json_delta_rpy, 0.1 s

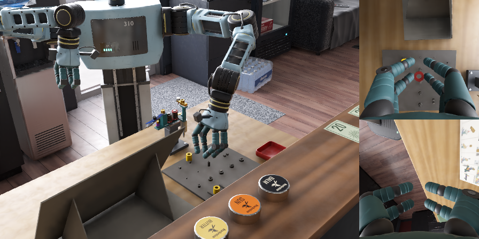R 429 -172 1120, 6 -20 -98, 96 26 0, 18, tips 19 -17 109, 19 17 109, -19 17 109, -19 -17 109. L 593 224 953, 18 -29 -94, -83 -55 2, 16, tips 19 16 130, 19 -16 130, -19 -18 131, -19 18 131. Base. Camera 1593 21 1639, -86 11 -49, 14 99 -3

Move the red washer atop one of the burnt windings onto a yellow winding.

{"left": {"position": {"x": 10.8, "y": 3.5, "z": -13.7}, "rotation": {"roll": 0.1, "pitch": 0.4, "yaw": -0.2}}}
